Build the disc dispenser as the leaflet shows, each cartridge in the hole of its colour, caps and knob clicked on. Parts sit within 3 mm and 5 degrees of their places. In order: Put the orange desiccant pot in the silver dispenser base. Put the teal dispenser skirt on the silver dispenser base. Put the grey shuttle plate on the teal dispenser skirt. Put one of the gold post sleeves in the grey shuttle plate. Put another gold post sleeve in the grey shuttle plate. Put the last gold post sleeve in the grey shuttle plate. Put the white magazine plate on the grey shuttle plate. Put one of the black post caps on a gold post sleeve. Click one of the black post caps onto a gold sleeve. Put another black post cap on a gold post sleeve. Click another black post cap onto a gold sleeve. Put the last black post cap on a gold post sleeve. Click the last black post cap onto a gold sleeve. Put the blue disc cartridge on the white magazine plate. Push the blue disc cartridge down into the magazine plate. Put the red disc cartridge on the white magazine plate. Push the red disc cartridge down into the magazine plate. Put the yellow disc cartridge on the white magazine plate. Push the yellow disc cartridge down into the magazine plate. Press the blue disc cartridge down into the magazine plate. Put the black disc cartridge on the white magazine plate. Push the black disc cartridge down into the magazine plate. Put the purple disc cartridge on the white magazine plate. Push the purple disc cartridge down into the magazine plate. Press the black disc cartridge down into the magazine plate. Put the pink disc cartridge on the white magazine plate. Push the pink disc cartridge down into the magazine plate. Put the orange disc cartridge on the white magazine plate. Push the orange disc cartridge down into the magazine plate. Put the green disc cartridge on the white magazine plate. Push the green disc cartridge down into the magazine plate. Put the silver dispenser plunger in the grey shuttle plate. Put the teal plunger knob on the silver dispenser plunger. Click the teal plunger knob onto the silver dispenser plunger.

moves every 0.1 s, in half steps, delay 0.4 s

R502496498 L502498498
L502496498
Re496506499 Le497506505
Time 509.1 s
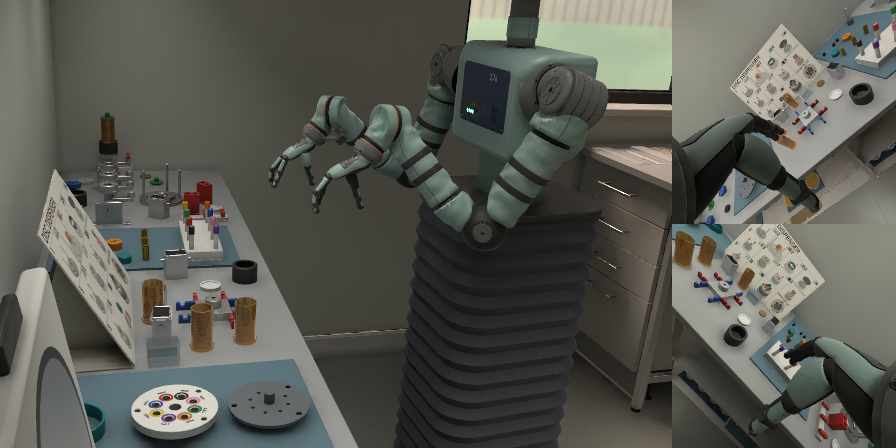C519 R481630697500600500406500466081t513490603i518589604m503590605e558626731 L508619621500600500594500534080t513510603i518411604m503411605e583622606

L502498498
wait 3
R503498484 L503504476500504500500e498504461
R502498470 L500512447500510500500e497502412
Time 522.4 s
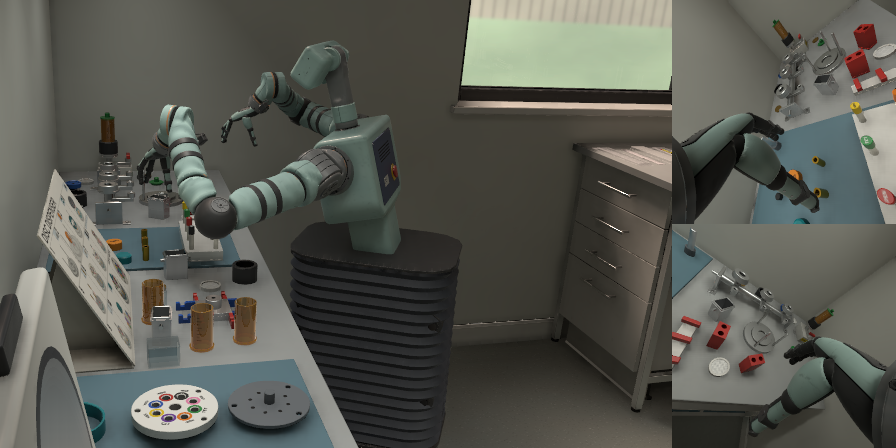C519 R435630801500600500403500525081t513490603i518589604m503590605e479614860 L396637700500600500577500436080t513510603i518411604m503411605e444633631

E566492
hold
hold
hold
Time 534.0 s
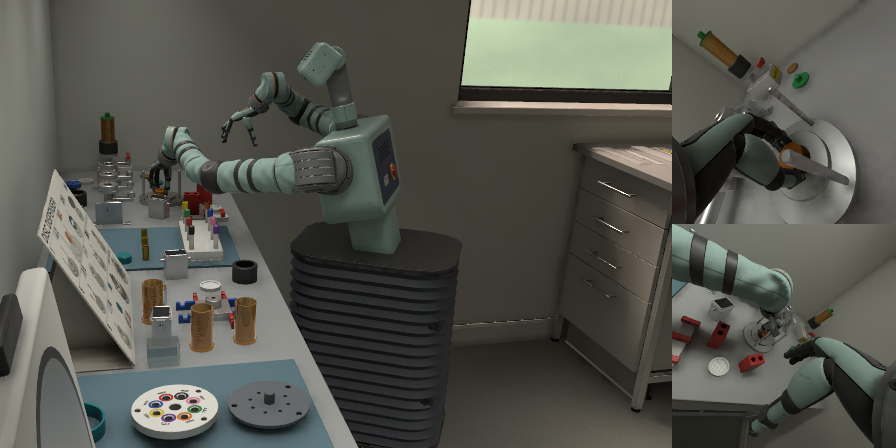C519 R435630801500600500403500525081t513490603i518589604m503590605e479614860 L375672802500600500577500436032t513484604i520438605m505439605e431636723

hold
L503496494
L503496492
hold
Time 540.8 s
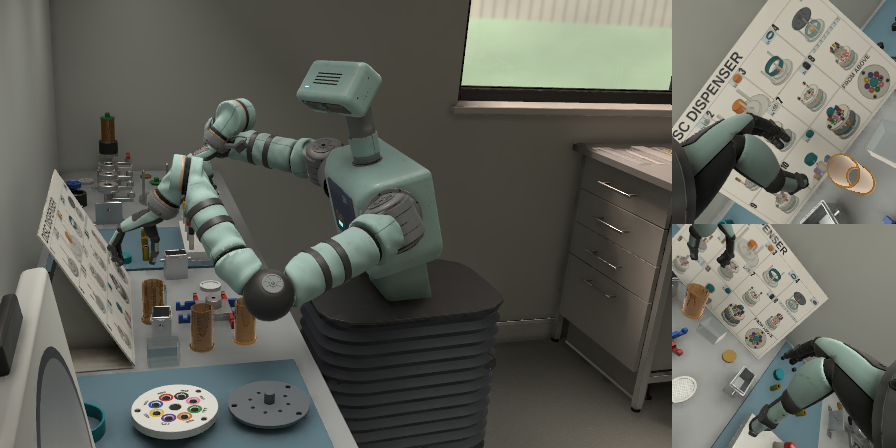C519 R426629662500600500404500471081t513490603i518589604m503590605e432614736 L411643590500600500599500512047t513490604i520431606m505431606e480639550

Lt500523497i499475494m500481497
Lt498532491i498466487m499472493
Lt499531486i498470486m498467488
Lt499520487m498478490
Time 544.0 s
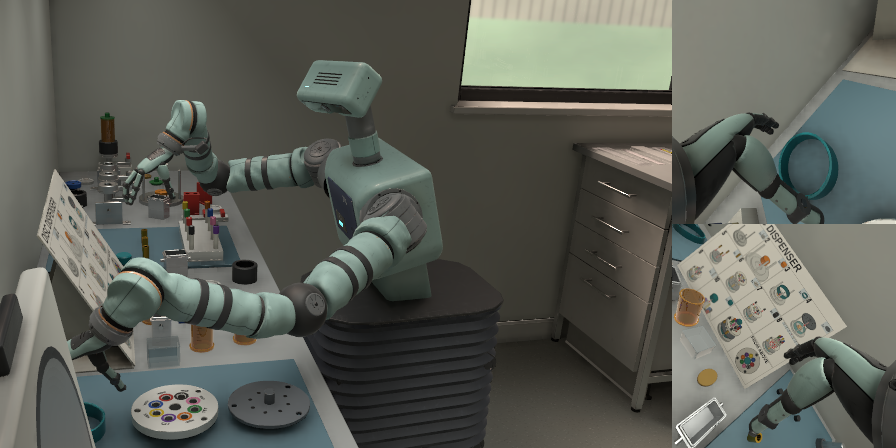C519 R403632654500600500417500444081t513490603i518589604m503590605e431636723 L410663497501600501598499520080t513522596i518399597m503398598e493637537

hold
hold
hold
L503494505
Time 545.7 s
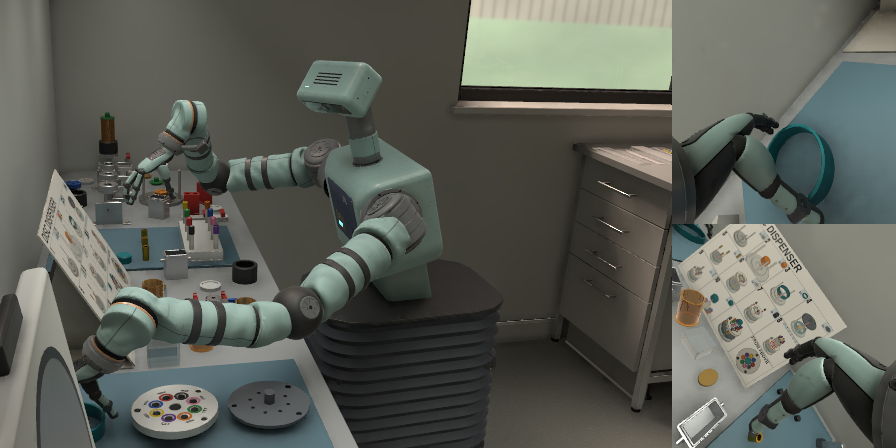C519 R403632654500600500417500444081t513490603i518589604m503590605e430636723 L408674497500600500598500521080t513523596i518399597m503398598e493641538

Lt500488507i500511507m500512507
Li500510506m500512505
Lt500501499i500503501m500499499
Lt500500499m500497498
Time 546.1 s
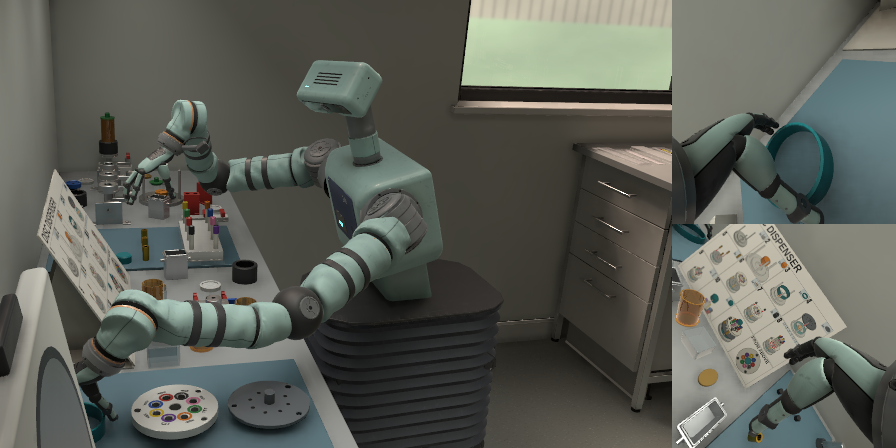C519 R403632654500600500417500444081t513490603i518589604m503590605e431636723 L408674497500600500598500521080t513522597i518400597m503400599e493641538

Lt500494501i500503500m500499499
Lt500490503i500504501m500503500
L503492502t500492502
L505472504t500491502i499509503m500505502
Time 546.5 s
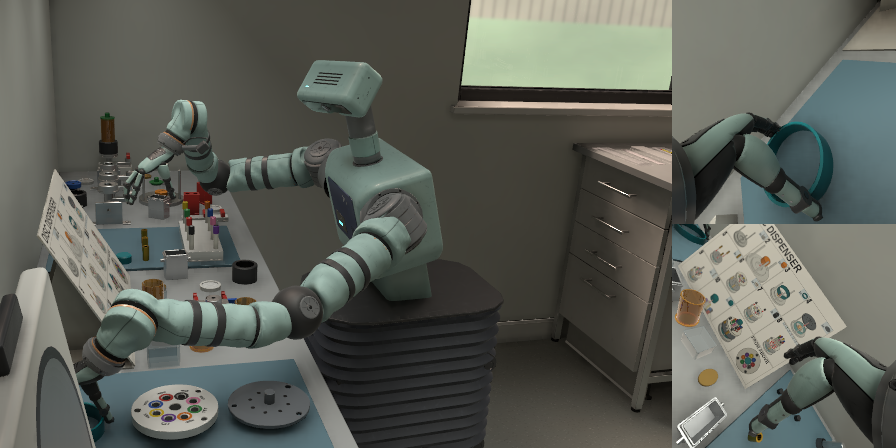C519 R403632654500600500417500444081t513490603i518589604m503590605e431636723 L408674497500600500598500521080t513517601i518407602m503408603e493641538

L508448509m500505502
L520430523500502500500i499510504
L535422540500504500500
L551434558502504501500i500510503
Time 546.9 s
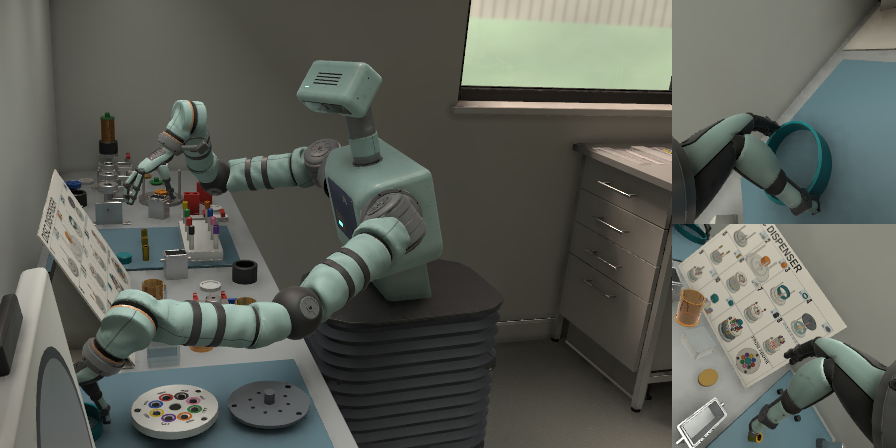C519 R403632654500600500417500444081t513490603i518589604m503590605e430636723 L408673497500600500598500521080t513512602i518407602m503408603e493641538

L561452571503504500500
L565468579501506498500
L562478584501506498500
L552480589503506500500
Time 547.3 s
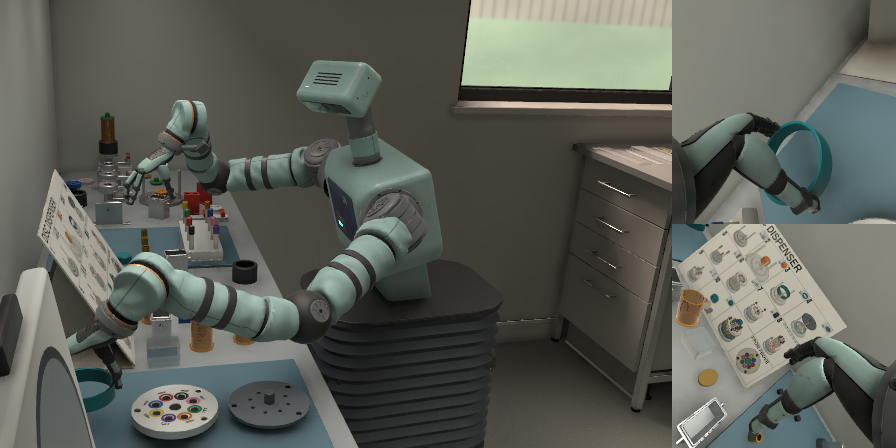C519 R403632654500600500417500444081t513490603i518589604m503590605e431636723 L413659503500600499598501519080t513512602i518407602m503409604e497641535

L542480596503506500500
L528480601501506498500e507502498
L516480604502508497500t498492502m501504501e489496501
L503480604504508498500e476488504
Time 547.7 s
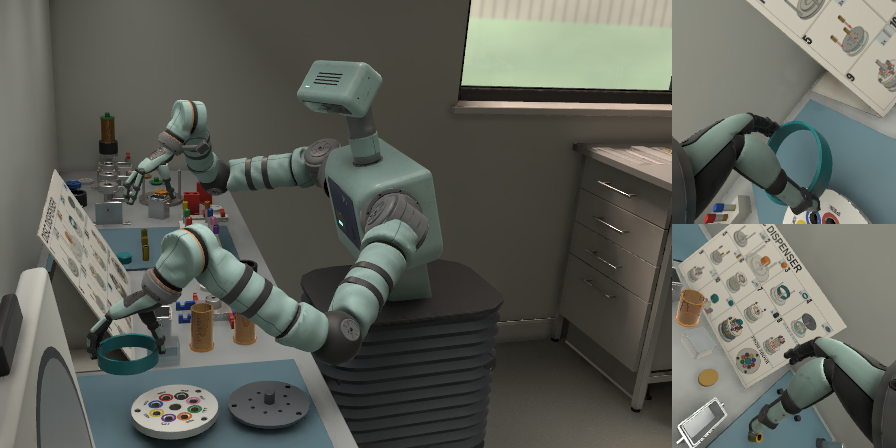C519 R403632654500600500417500444081t513490603i518589604m503590605e431636723 L427653520499600499599501516080t513512602i518408602m503409604e510648531

L493478603503506500500e463484509
L486478603501506498500e451482515
L478480602501506498500e440482522
L471480602502506501500e434484530
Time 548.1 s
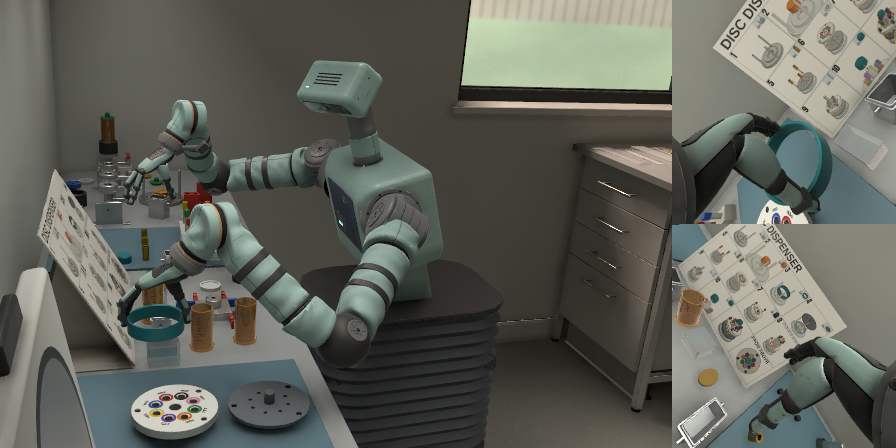C519 R403632654500600500417500444081t513490603i518589604m503590605e430636723 L432649542500600499599500511080t513512602i518408602m503409604e513649530

L467480598502506501500e430484537
L465480597502506501500e430484544
L465480597502506501500t501492502e431484550
L465482594502506501500e433484554
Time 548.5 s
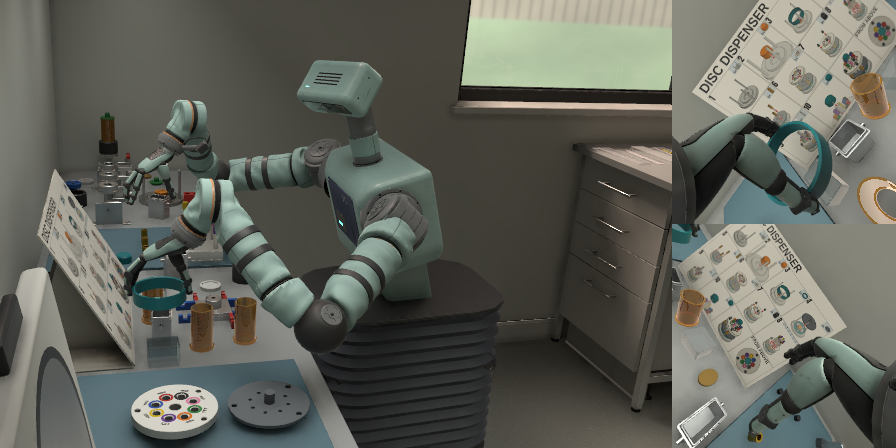C519 R403632654500600500417500444081t513490603i518589604m503590605e430636723 L428645564500600499600500507080t512512602i518408602m504409604e503644532

L467482588502506501500e440486557
L473484570e453490550
L482488549500504500500
L492494527
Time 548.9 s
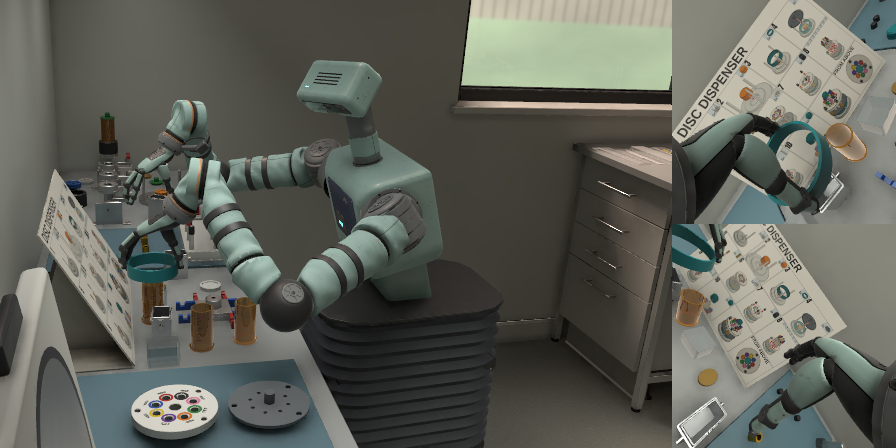C519 R403632654500600500417500444081t513490603i518589604m503590605e430636723 L419642585500600500600500503080t513512602i518408602m504409604e488640541

L499494507502500501500
hold
hold
hold
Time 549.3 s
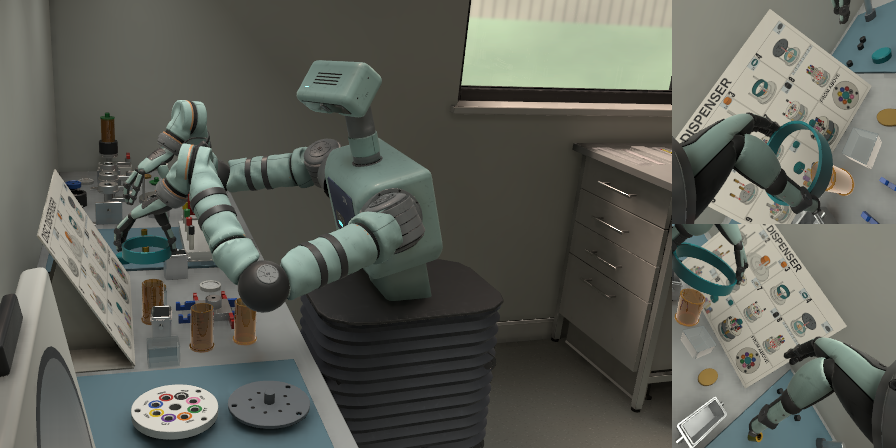C519 R403632654500600500417500444081t513490603i518589604m503590605e430636723 L413639599501600499600499500080t513512602i518408602m504409604e478636551

hold
L504498498
L502498497
hold
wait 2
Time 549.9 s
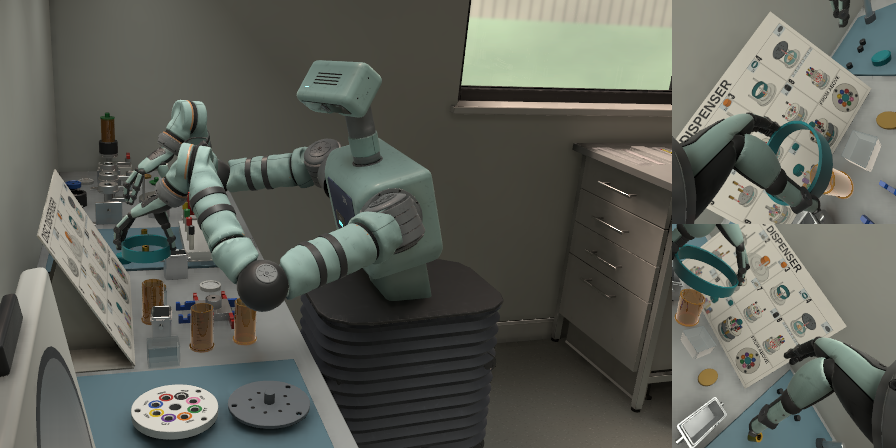C519 R403632654500600500417500444081t513490603i518589604m503590605e430636723 L413639600500600500600500500080t513512602i518408602m504409604e477636552

B500496496
B500485486
B501471471
R498498516 L499496514 B501458458
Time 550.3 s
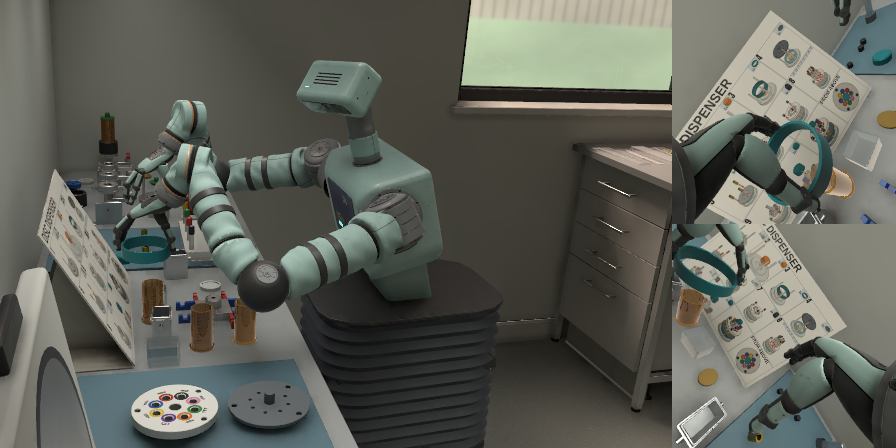C519 R403632654500600500417500444081t513490603i518589604m503590605e430636723 L413639599500600500600500500080t513512602i518408602m504409604e477636552

B500449450
B499445447
B500448449
B500457457
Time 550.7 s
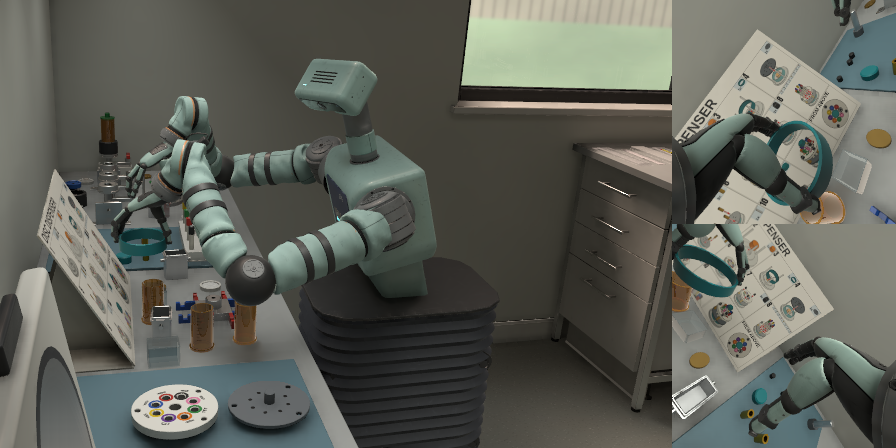C519 R401631670500600501414500450081t513490603i518589604m503590605e432636734 L407640614500600501600500494080t513512602i518408602m504409604e470636562

B500469469
B500483483
B502491491
B505485484
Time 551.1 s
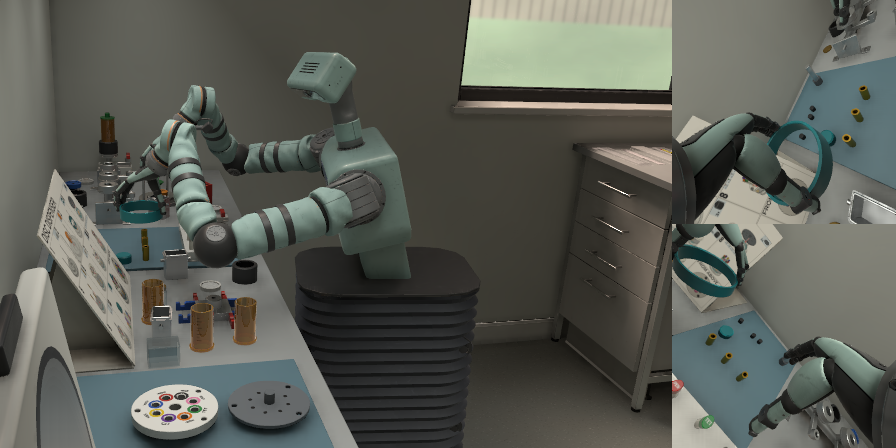C519 R398632718500600500407500464081t513490603i518589604m503590605e439636774 L396639662500600500598500478080t513512602i518408602m504409604e450636597

B509471469
B512458456
B514450449
B515448446
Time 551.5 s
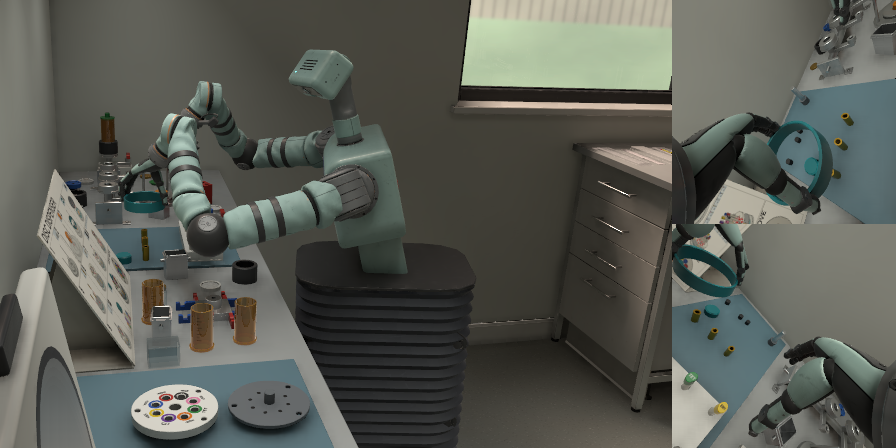C519 R399631731500600501405500469081t513490603i518589604m503590605e443635789 L394639675500600501596500473080t513512602i518408602m504409604e443636612

B514451449
B511459457
B508471469
B504486484
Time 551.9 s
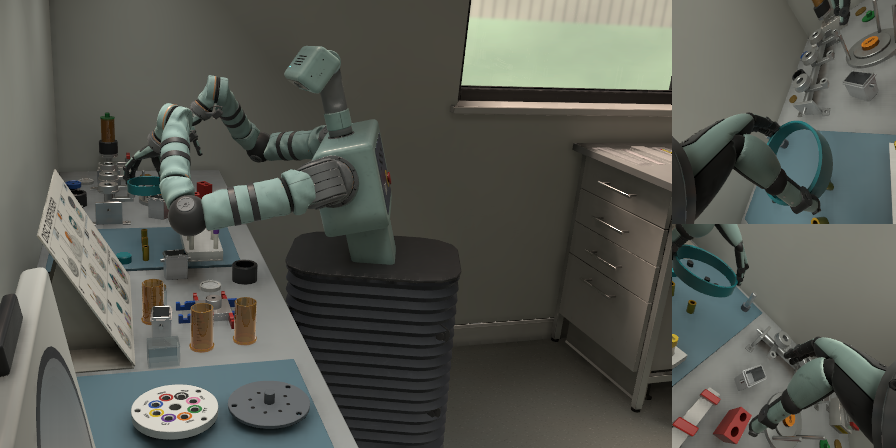C519 R399632772500600500402500483081t513490603i518589604m503590605e451636818 L386640717500600500591499459080t513512602i518408602m504409604e428636643

hold
hold
hold
hold
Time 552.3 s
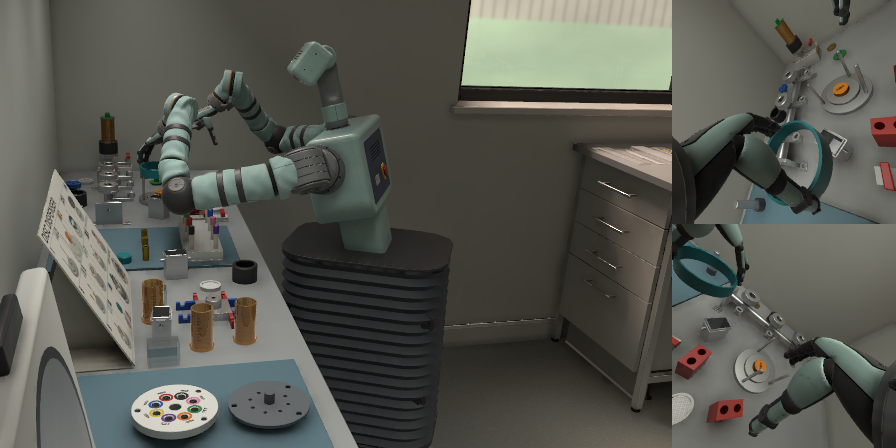C519 R405632804500600499400500494081t513490603i518589604m503590605e462635846 L385639751500600499586500449080t513512602i518408602m504409604e417636675

Li499510503m500503500
hold
hold
hold
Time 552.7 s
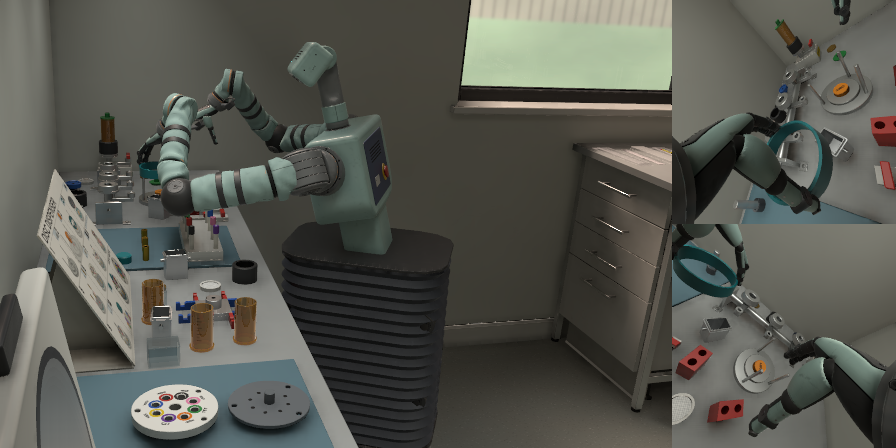C519 R404631802500600500400500494081t513490603i518589604m503590605e463636847 L385640749500600500586500449080t513512602i518408602m504409604e416636676

hold
R498472500
R490448503
R469432508e473456478
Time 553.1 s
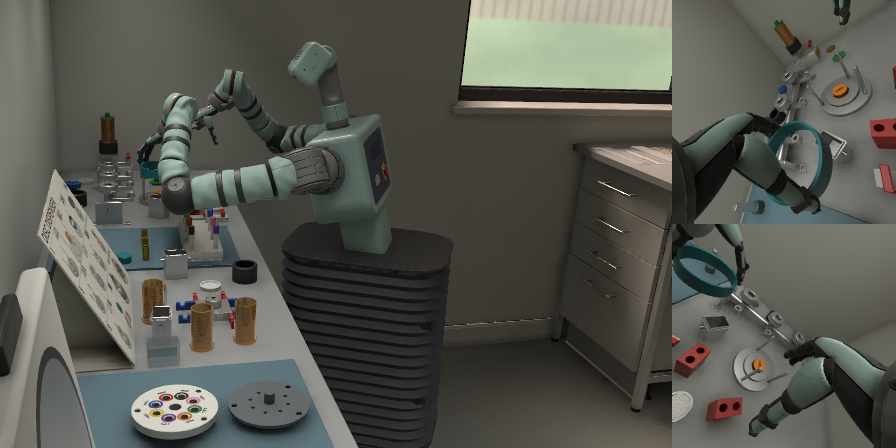C519 R404632803500600500400500494081t513490603i518589604m503590605e463636848 L385640750500600500586500449080t513512602i518408602m503409604e416636677

R452426512e462458463
R455438508
R465458506
R481476504
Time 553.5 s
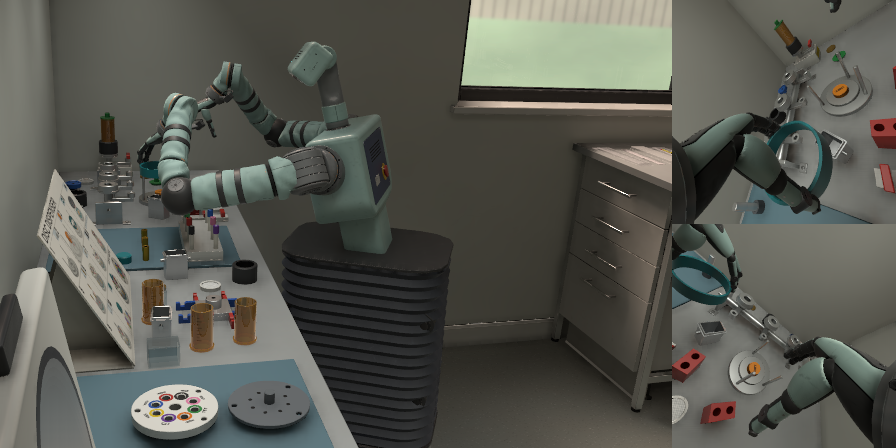C519 R402624803500600500400500494081t513490603i518589604m503590605e461631848 L385640750500600500586500449080t513512602i518408602m503409604e416636677

R498490502
hold
hold
R501502524500496500500 L502472502
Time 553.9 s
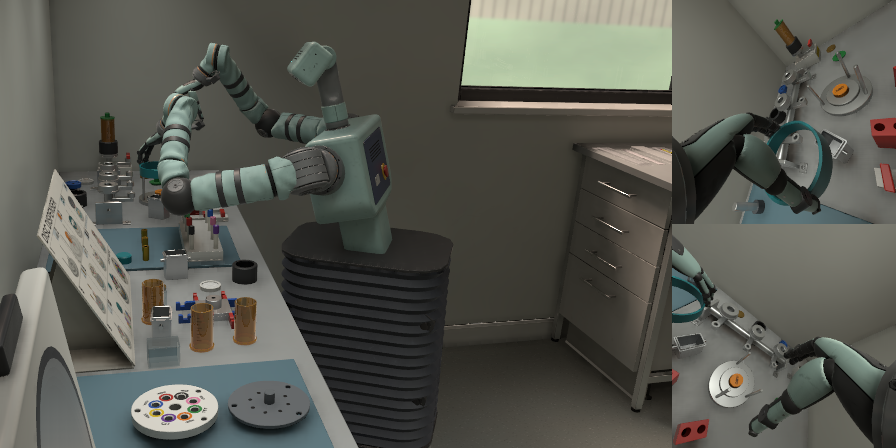C519 R392613805501600500400501494081t513490603i518589604m503590605e455622841 L385640750500600500586500449080t513512602i518408602m503409604e416636677

R501506553500490500500 L501450510
R504512579500486502500e514536514 L497438536500502500500
R504516595500482502500e515540512 L492438563
R501518601500482500500e515530512 L487456583500502502500
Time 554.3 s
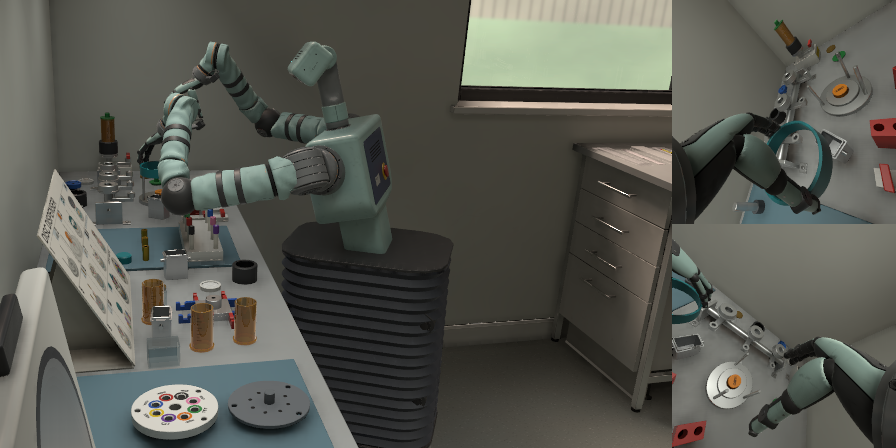C519 R392613806500600500400500494081t513490603i518589604m503590605e455621841 L385639750500600500586500449080t513512602i518408602m503409604e416636676

R502518597502482500500e513520512 L486476595500504502500
R502512577502486500500e507512507 L485494599500504502500
R503506553502490500500 L485506599500504502500
R503500527 L485516597502504502500
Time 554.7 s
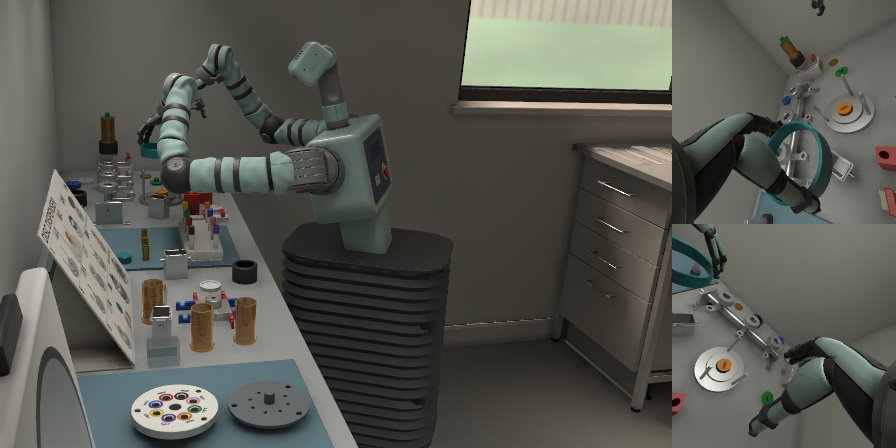C519 R392616825500600499402500482081t513490603i518589604m503590605e458628845 L383627760501600500586499448080t513512602i518408602m503409604e414626685

L486530591501504504500
R502496496 L487550581
R503496494500500500500 L489566567502502502500
R502496496 L492582545t499493501i499511503m500504501
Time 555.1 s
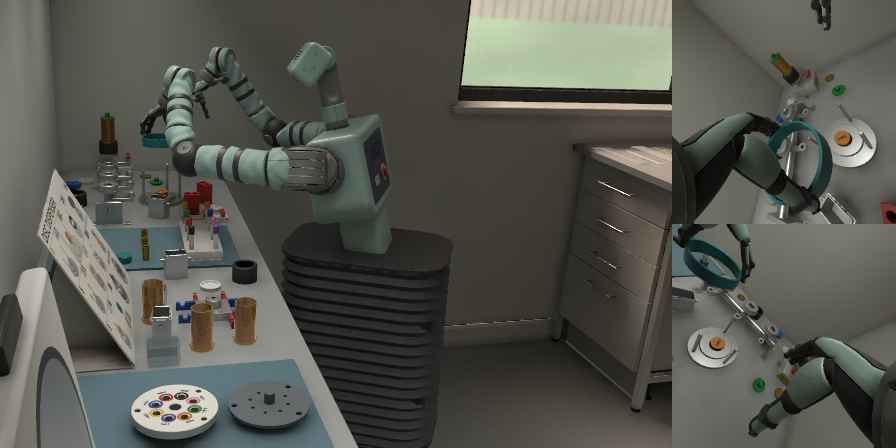C519 R392620840500600500404500472081t513490603i518589604m503590605e461631847 L379626782501600499584498446080t513512602i518408602m503409604e417620706

L495592524
L499588508
L502578498
L503558494
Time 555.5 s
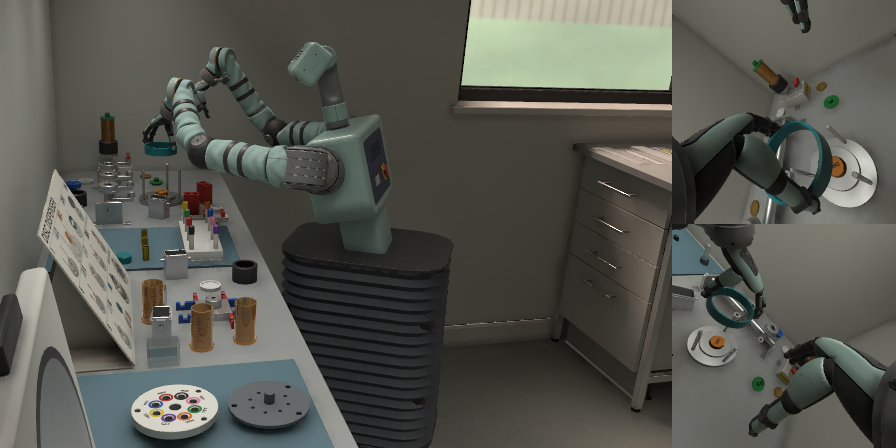C519 R392620841500600500404500472081t513490603i518589604m503590605e461631847 L376639800500600498583499444080t513512602i518408602m503409604e423619722

L504540497
L504524497
L502512496
L502506496
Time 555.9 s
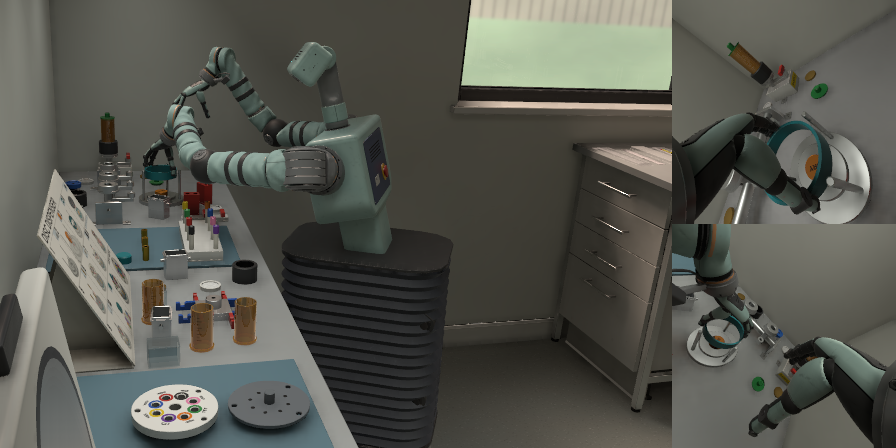C519 R392620841500600500404500472081t513490603i518589604m503590605e461630848 L375658802500600499583500444080t513512602i518408602m503409604e425629723

hold
L502498496
hold
hold
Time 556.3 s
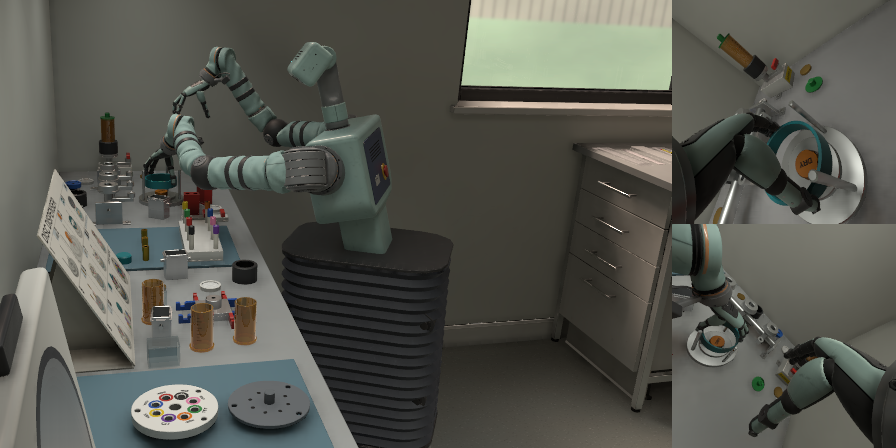C519 R392620841500600500404500472081t513490603i518589604m503590605e461630848 L376663802499600499583500444080t513512602i518408602m503409604e425633722

hold
hold
hold
R503494494 Lt498493502i500511504
L504494497
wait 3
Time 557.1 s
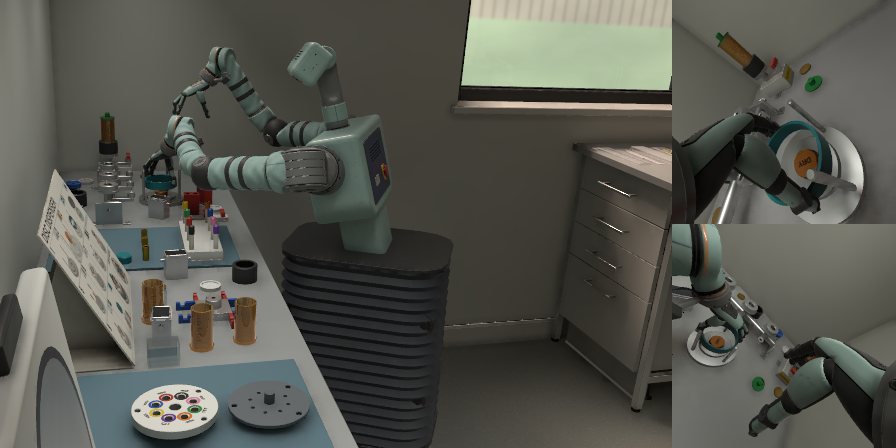C519 R392620841500600500404500472081t513490603i518589604m503590605e461630848 L376664802499600499583500444080t513512602i518408602m503409604e425633722

hold
hold
Lt501491502i499511503m500502500
hold
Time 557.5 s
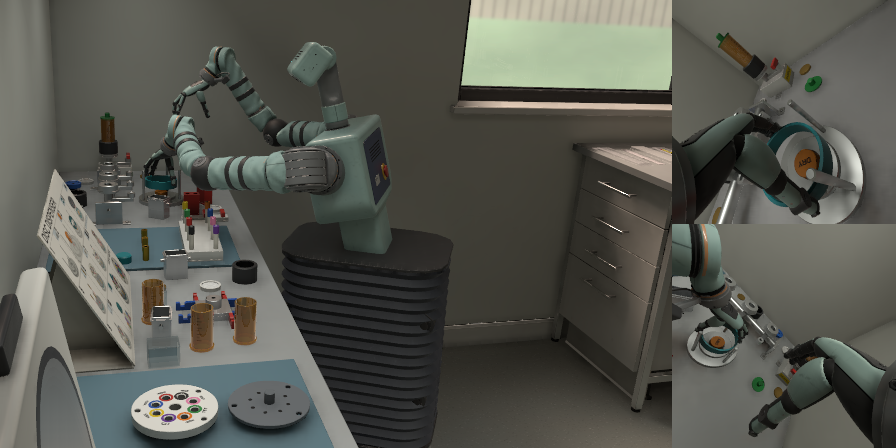C519 R392620840500600500404500472081t513490603i518589604m503590605e461630847 L376664802499600499583500444080t512513602i519408603m503410604e425633722

hold
L502498496502500500500
L502498498504500499500
L502498498506500499500
L502502498506500499500
L502516496504500499500
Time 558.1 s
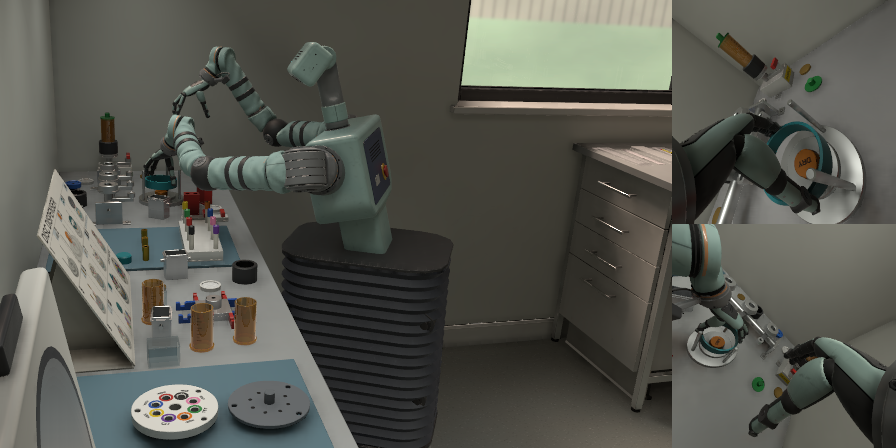C519 R392620840500600500404500472081t513490603i518589604m503590605e461630847 L376664802499600499583500444080t513512602i518408603m503409604e425633722

L502530496
L502526498
L502518496
L502514496
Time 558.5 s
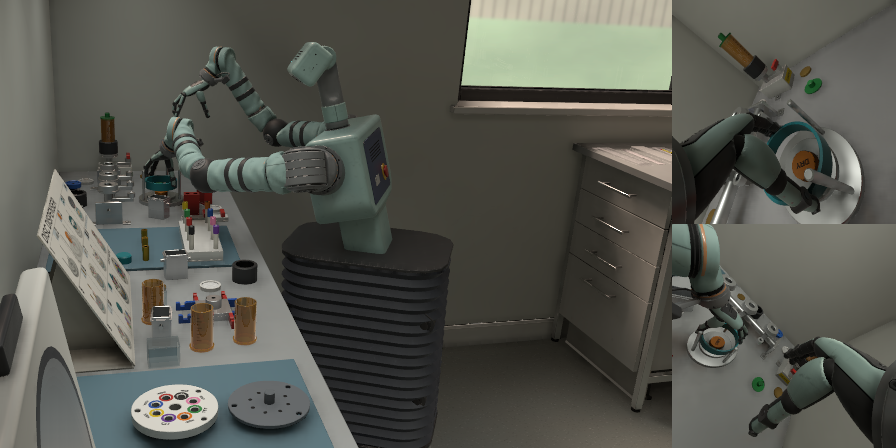C519 R392620840500600500404500472081t513490603i518589604m503590605e461630847 L376665802500600503583501444080t513512602i518408603m503409604e425635721

L502510496
L502504496
hold
hold
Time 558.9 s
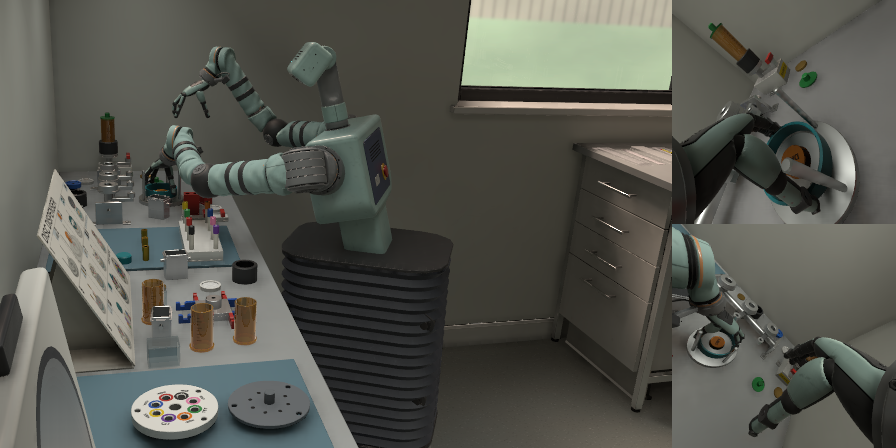C519 R392620840500600500404500472081t513490603i518589604m503590605e461630847 L376671802501600503583501444080t513512602i518408603m503409604e426638720

hold
Lt500496501i499506502m500502500
Lt499500500i500501500m500500501
Lt500501499i500499499m500499499
Lt500502499i500499499m500498499
Lt500502499i500498499m500498498
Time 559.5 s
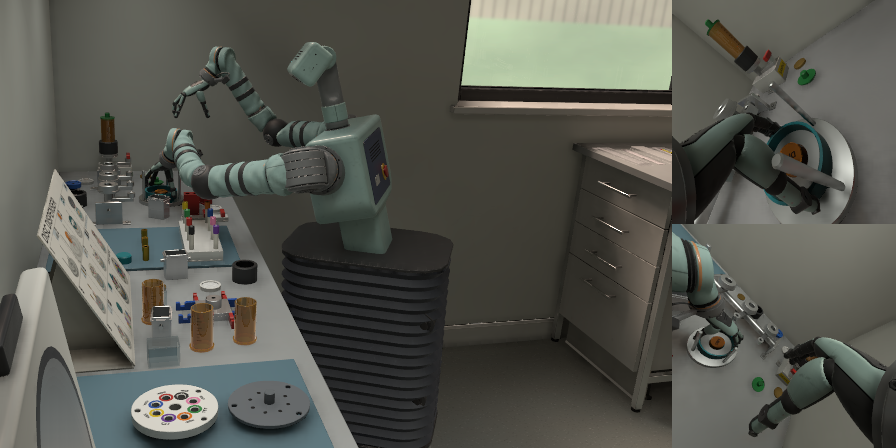C519 R392620840500600500404500472081t513490603i518589604m503590605e461630847 L376673802501600503583501444080t513512602i518408603m503409604e426639720

L502492498t500503499i500497499m500497498
L502476498t498505498i500495497m500494497
L504456497t498505497
L504446497
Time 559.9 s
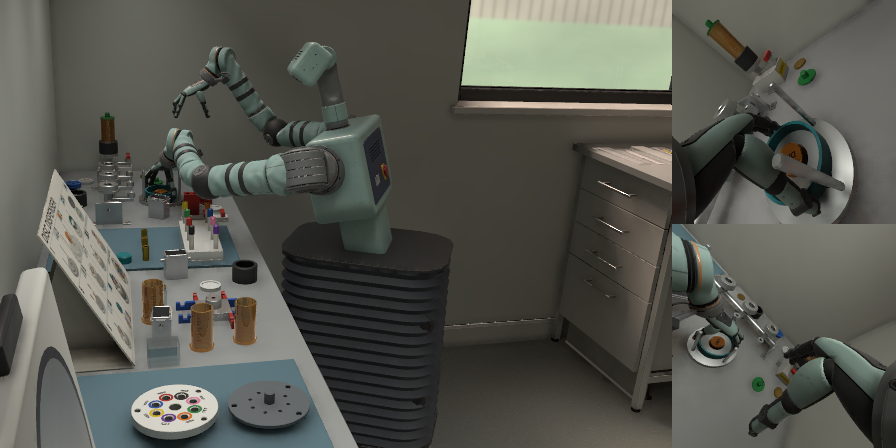C519 R392620840500600500404500472081t513490603i518589604m503590605e461630847 L376673802501600503583501444080t513514601i518406601m503407603e426639720

L502442496t501502499
L502440496i499500500
L502442496e495462505
L503440494
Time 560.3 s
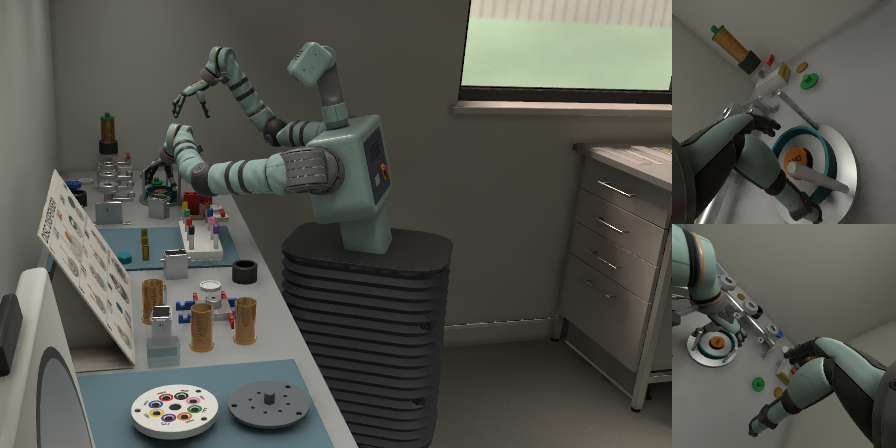C519 R392620840500600500404500472081t513490603i518589604m503590605e461630847 L376668802501600503583501444080t511519599i518402599m503402600e426637720

L502438486
L504442456500504500500
L504450426500506500500
L504466404500508500500
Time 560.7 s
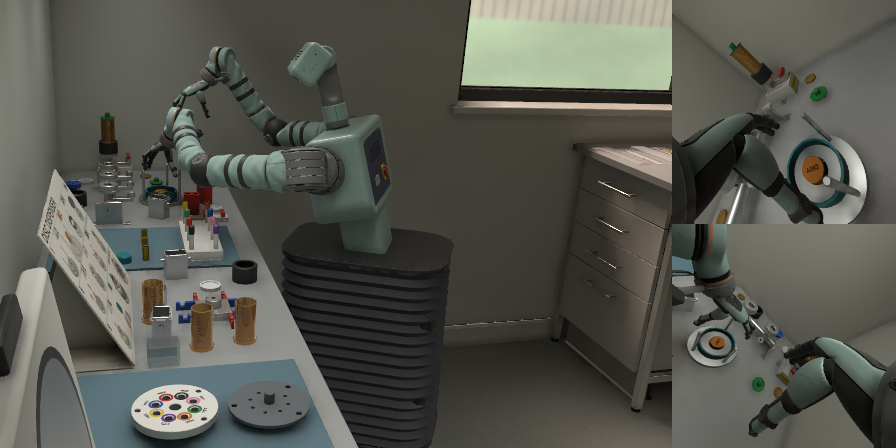C519 R392620840500600500404500472081t513490603i518589604m503590605e461630847 L376656802501600503583501444080t512521598i518401598m503401600e424630721

R502496496 L506482394498508500500
L506494392498508498500
L506498394498510498500
L504500394498510500500
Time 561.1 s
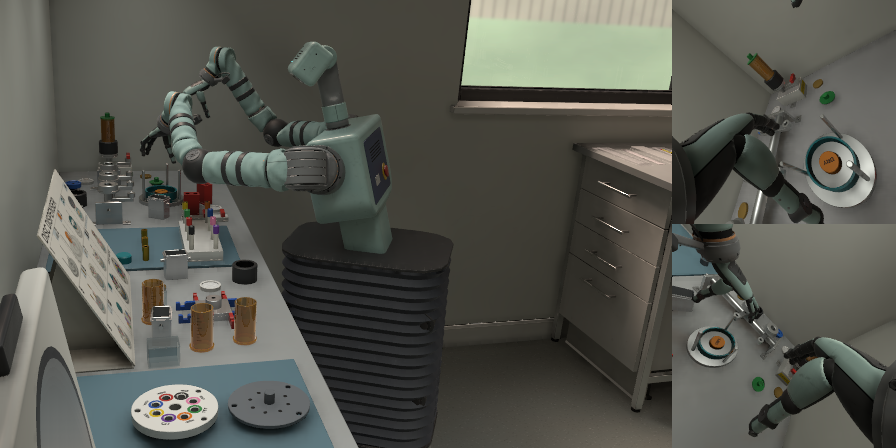C519 R392620841500600500404500472081t513490603i518589604m503590605e461630847 L376644794500600504581502442080t512521598i518401598m503401600e420628714

L504500394498508500500
L506500392498508498500
L506500392498508498500
L504502392498508500500
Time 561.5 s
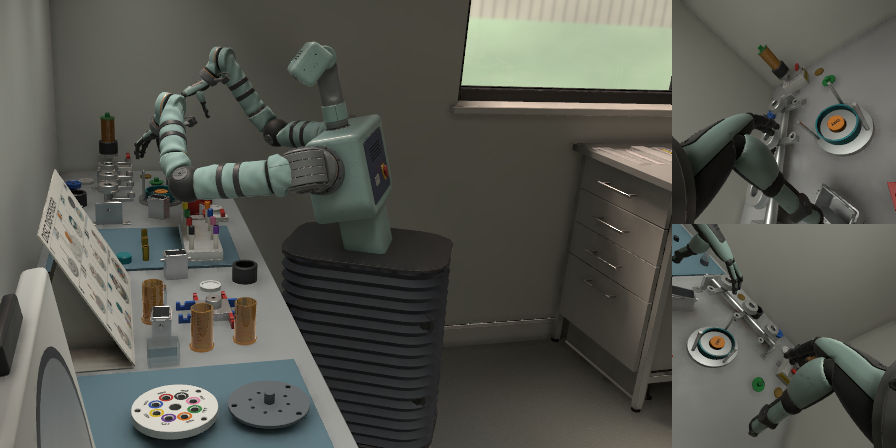C519 R392620840500600500404500472081t513490603i518589604m503590605e461630848 L377642771500600503577502436080t512521598i518401598m503401600e416635694

L504502394498510500500
L506500394498510498500e528514425
L506500394498508498500e531512429
L503500396498508500500e533508432
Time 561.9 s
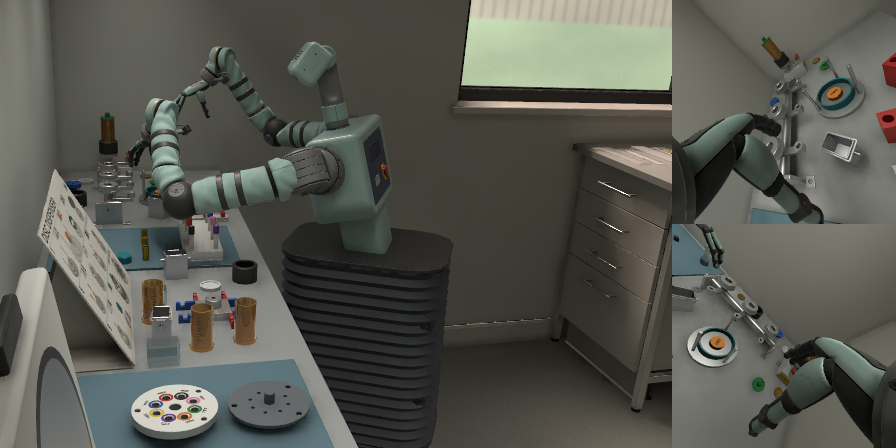C519 R392620840500600500404500472081t513490603i518589604m503590605e461630847 L377642748500600503573502432080t512521598i518401598m503401600e417639673

L505500402498508500500e534506438
L504500420498506500500e528504453
L503500444498504500500
L504500472
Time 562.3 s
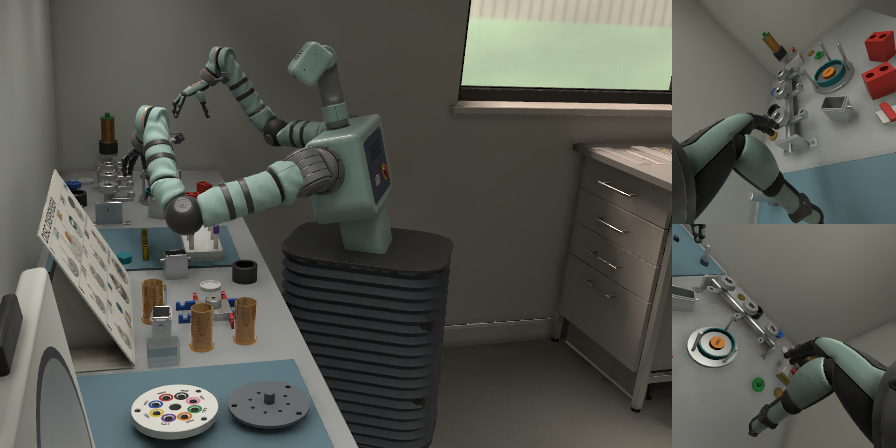C519 R392620840500600500404500472081t513490603i518589604m503590605e461630847 L378643724500600502568501427080t512521598i518401598m503401600e424641654

L503498492
hold
hold
hold
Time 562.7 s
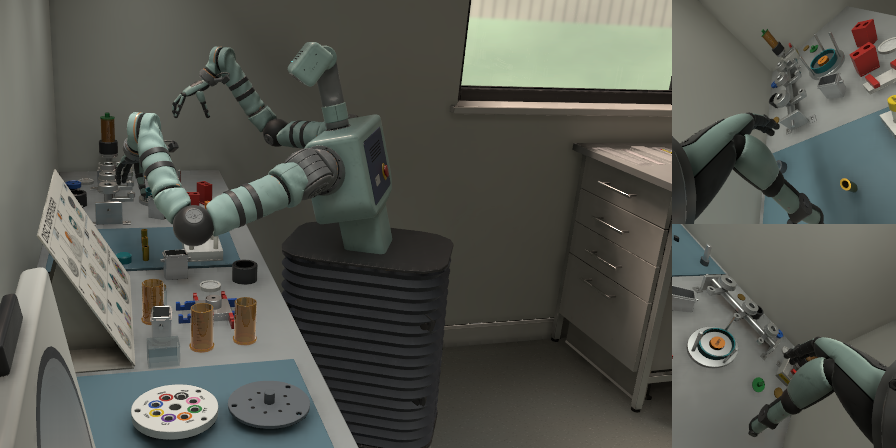C519 R392620840500600500404500472081t513490603i518589604m503590605e461630847 L378643707500600501564501423080t512521598i518401598m503401600e431642643

hold
L502498500
L502498502
hold
L502498500
hold
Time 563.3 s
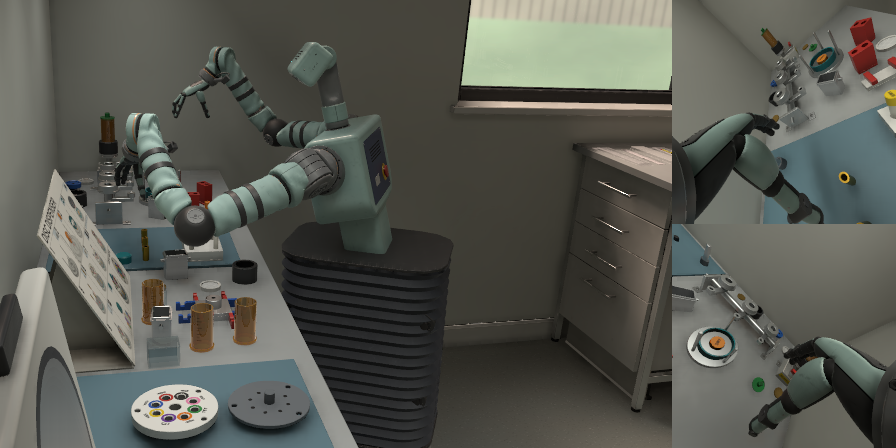C519 R392620840500600500404500472081t513490603i518589604m503590605e461630847 L379643706500600501564501423080t512521598i518401598m503401600e431642642

hold
B499502504
B495510516
B489520533
B483528548
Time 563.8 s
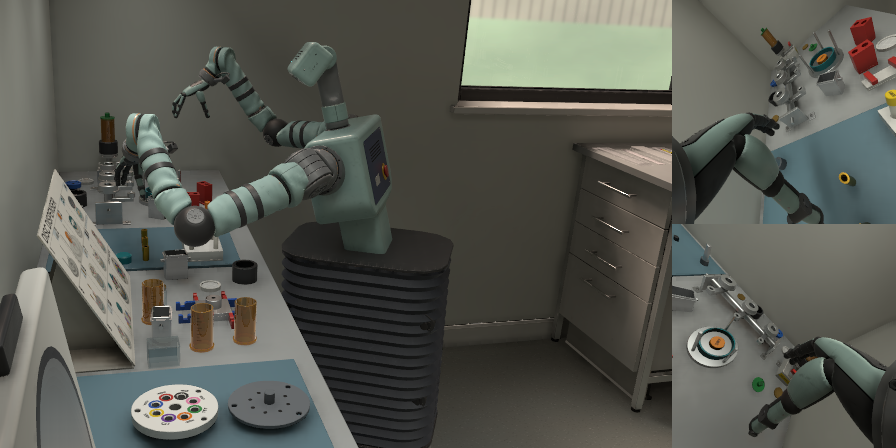C519 R392620840500600500404500472081t513490603i518589604m503590605e461630847 L378643706500600501564501423080t512521598i518401598m503401600e431642642

B479534559
B478537564
B478537563
B480534558
